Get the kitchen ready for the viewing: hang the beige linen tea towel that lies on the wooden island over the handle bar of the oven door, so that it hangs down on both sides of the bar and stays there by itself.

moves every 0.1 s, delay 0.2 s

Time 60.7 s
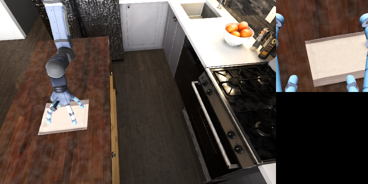C553 R408676349491595470429515569150t500414647i586500647m500586647r414500647e398644425

hold
Ri503500499r497500499
Ri511500495r489500495
Ri517500491r483500491
Ri521500487r479500487
Ri517500489r483500489
Ri512500492r488500492
Ri507500494r493500494
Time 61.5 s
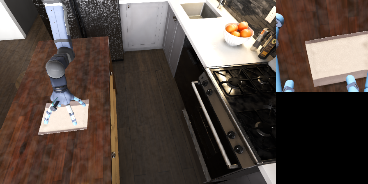C553 R408676349491595470429515569150t500414647i604500637m500586647r396500637e398644425

Ri504500496r496500496
hold
R502506501499502497500t500504500m500496500
R505516503498506492500t500507500m500493500
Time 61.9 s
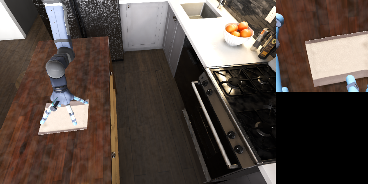C553 R408676349491595470429515569150t500414647i613500630m500586647r387500630e398644425

R503529506495513487500t500510500m500490500
R500539507492519482500t500510500m500490500
R496535508491519484500t500509500m500490500
R494522506493514491500t500507500m500489500
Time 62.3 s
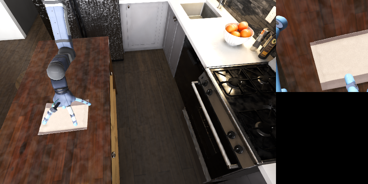C553 R410685350501594466443528577138t500423647i614500629m500577647r386500629e396650435

R494510502496508496500t500505500m500489500
Rt500505500m500489500
Rt500506500m500489500
Rt500507500m500489500
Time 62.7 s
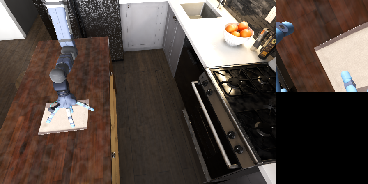C553 R408694352506591458462541583116t500432647i614500629m500564647r386500629e395653443

Rt500508500m500489500
Rt500508500m500489500 B499502497
Rt500508500m500488500 B496511489
Rt500508500m500488500 B492523476
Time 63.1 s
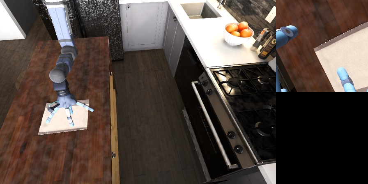C553 R407694352506591458462541583095t500441647i614500629m500551647r386500629e395653443

Rt500507500m500488500 B488536463
Rt500508500m500488500 B485546452
Rt500510500m500494500 B484554444
Rt500511500m500494500 B483558440
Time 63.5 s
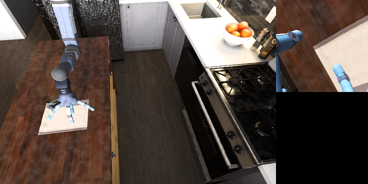C553 R408694356502591458469541586072t500450647i614500629m500538647r386500629e406653449

R499500500t500511499m500495499 B482559439
Rt500511500 B482556441
Rt500506500 B484550447
Rt500505500m500499500 B487542456
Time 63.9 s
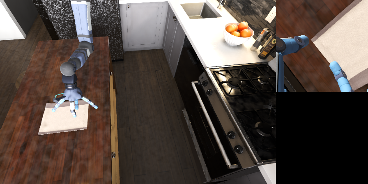C553 R412694365495591458485541590051t500463647i614500629m500530647r386500629e426653457

Rt500502499i500500501m500498499r500500501 B490532467
Rt500506498i499500501m500492498r501500501 B494519479
Rt500502500i500500501m500500501r500500501 B498507492
Rt500504499i498500501m500496499r502500502
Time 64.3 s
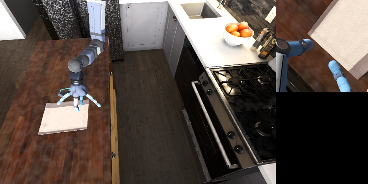C553 R415694371489591459496541591043t500469646i615500629m500528646r385500629e438654459

Rt500499501i501500500m500504501r499500500
hold
hold
R500502500501500500500
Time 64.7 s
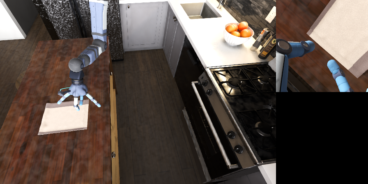C553 R414694371489591459497541591038t500472646i614500629m500526646r385500629e438654459

R500510502505499499500
R500519503510497498500r498500498
R501527503514496497500
R501532504517495497500
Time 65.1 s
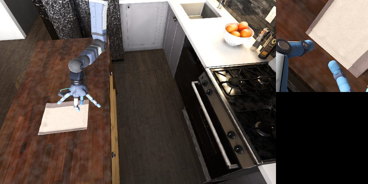C553 R414697372490593464496536593041t500471646i615500629m500529646r387500631e437652456

R500533505517495496500
R499531505517496496500
R500526504513497497500
R500520503509497498500
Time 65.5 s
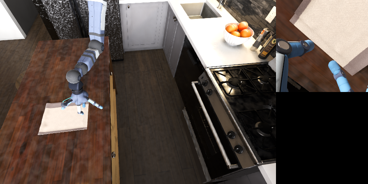C553 R415711374497599488490512599042t500471647i615500629m500529646r387500631e434646445

R501516503505498498500
R500511500502500499500
R500510501
R501508500
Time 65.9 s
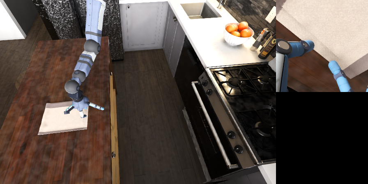C553 R415720375500600500487500599042t500471647i615500629m500529646r387500631e432641438

hold
R500503501
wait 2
Rt500502501m500498501r498500498
Rt500504501m500496501
hold
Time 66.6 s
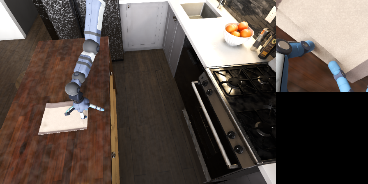C553 R415722375500600500487500599040t500472646i615500629m500529646r387500631e432641438

Rt500505500m500495500
Rt500505500m500495500
Rt500505500m500495500
Rt500505500m500496500
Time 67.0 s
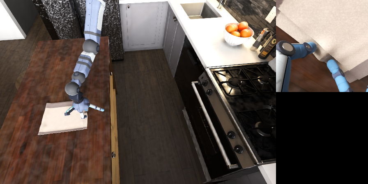C553 R415722375500600499487501599029t500478647i615500629m500523646r387500631e432641438

Rt500505500m500496500
Rt500504500m500496500
Rt500504500
Rt500504501m500496501
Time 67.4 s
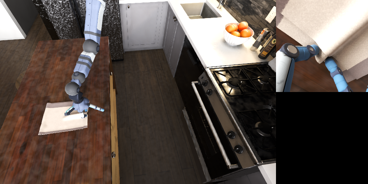C553 R415722375500600499487501599018t500484646i615500629m500518646r387500631e432641438

Rt500504501
Rt500504501m500496501r498500498
Rt500505500m500495500
Rt500505500m500495500
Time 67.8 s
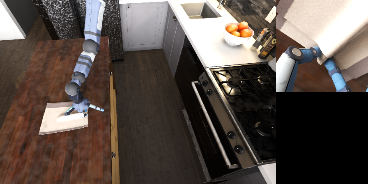C553 R415722375500600499487501599008t500490647i615500629m500514646r387500631e432641438

Rt500505500m500495500
Rt500501500m500495500
Rt500503498m500496498
Rt500509495i496500503m500488493r499500499
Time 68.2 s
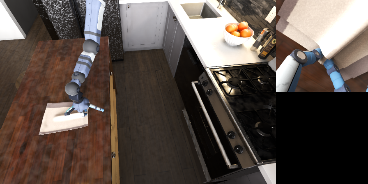C553 R415721375500600500487500599001t500493647i615500629m500510647r388500632e432641438

Rt500514492i494500505m500482489r503500502
Rt500515491i494500505m500480488r506500505
Rt500515492i494500505r507500505
Ri494500505r505500503
Ri493500505r504500502
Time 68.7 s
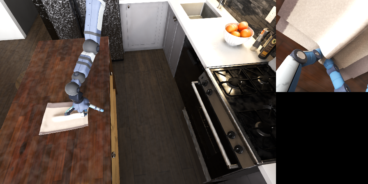C553 R415722375500600499487501599000t500494647i609500633m500510646r394500636e432641438

Ri493500504r506500504
Ri493500504r507500504
Ri493500504r507500504
R500497503499499501500i493500504r504500502
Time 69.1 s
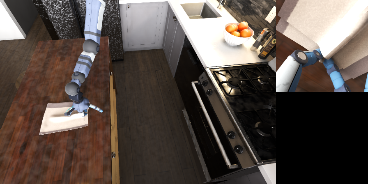C553 R415722375500600499487501599000t500494647i601500639m500510647r400500640e432641438

R500486503497499501500i493500504r504500502
R499473500494499502500i494500503r504500502
R495464496491500503500
R493458495489500503500i497500501
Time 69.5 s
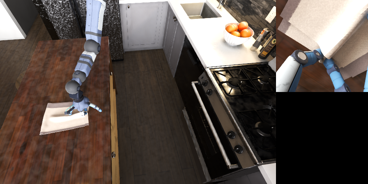C553 R415717375499600496486504599000t500494647i594500644m500510647r406500643e433645443

R490452493488500504500r502500500
R489449493488500505500
R487448493488500505500r501500500
R485449493489500504500
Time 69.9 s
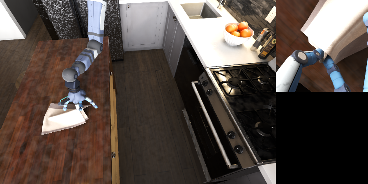C553 R411698372493597479485520597000t500494647i590500645m500510647r410500645e434649449

R484449492490500504500
R478452493492501505500
R471457495494501505500
R463466498496501505500
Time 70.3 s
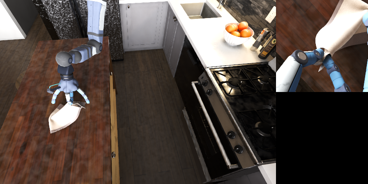C553 R404675369487592463484535592000t500494647i590500645m500510647r410500645e431647448

R455478502499501505500
R449489505501501505500
R447496506502501504500
R448504508503501504500
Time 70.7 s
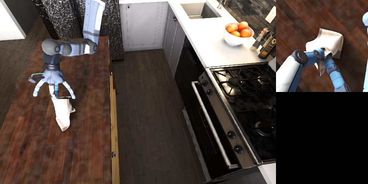C553 R387663368480589459482537591000t500494647i590500645m500510647r410500645e423643444

R449510509503501504500
R451517509503501504500
R453523509503501503500
R460525509503501503500
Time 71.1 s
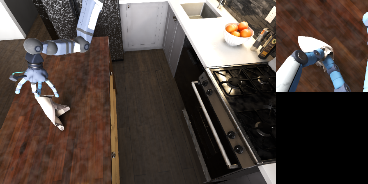C553 R364665372475590464482532593000t500494647i590500645m500510647r410500645e413639443

R467522507
R473519506501501502500e491494499
R479515504e495495498
R486510503501500501500
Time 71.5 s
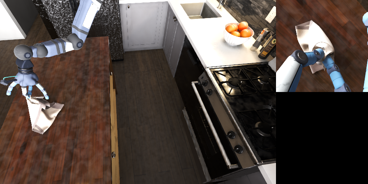C553 R347675375471590468482528594000t500494647i590500645m500510647r410500645e407635444

R492505503
R498501500
hold
hold
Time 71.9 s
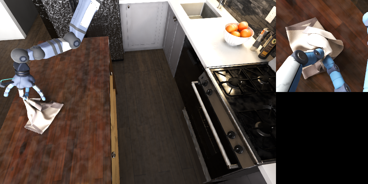C553 R341679376471590469482527595000t500494647i590500645m500510647r410500645e405634444

hold
hold
hold
hold
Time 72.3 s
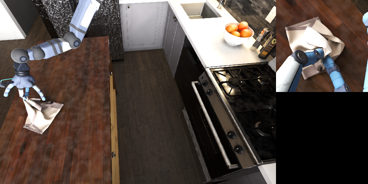C553 R341679376470590469482527595000t500494647i590500645m500510647r410500645e405634444

hold
hold
hold
hold
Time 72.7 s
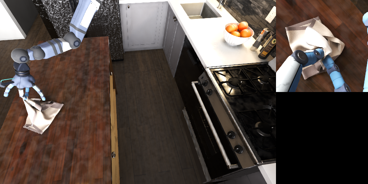C553 R341679376470590469482527595000t500494647i590500645m501510647r410500645e405634444

hold
hold
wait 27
R504490499
R508479498499500500500
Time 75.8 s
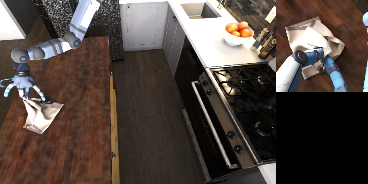C553 R341679376470590469482527595000t500494647i590500645m501510647r410500645e405634444

R511467496498499501500
R514460497498499501500
R516454496498499501500
R518451495
